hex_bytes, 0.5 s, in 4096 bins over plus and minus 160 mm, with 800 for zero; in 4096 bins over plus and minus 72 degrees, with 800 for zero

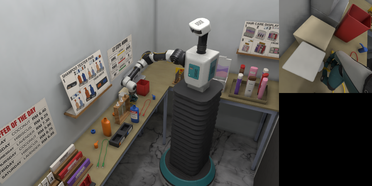R -139 1239 1647, -34 91 -25, 44 39 81, 1, tips 18 34 106, 20 55 108, 6 45 63, -10 42 56, -22 42 51. Base. Camera 1264, -2 57 82, 100 4 0

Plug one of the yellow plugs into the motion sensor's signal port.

85F80780A800800800FFF800800800800800800800800800800800800800800800800800800
